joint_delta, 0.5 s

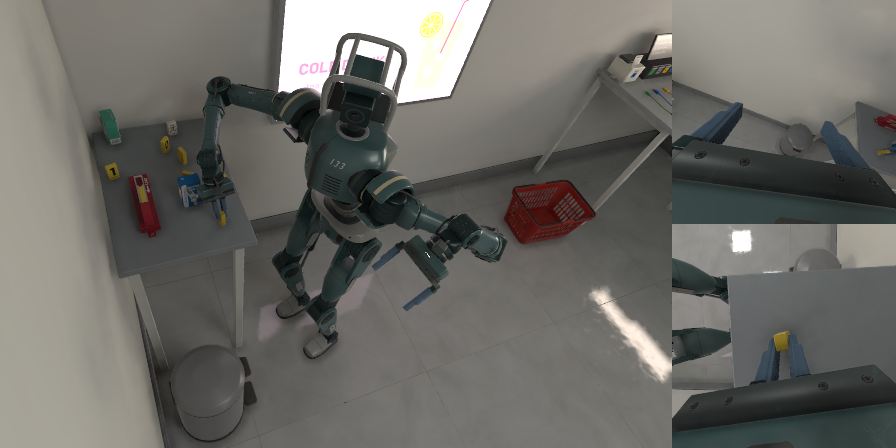R joints 68 63 -84 121 -94 65 -33, 375 -179 44, 2 36 -93, 100 -4 1, 14. L joints 100 127 -49 126 -65 74 4, 269 464 411, 84 -6 -54, -5 -100 3, 110. Torso joints 476. Base. Camera 826 733 1298, -48 -42 -77, -79 59 17

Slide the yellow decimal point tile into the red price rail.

R548515541522557558520486 B500500500
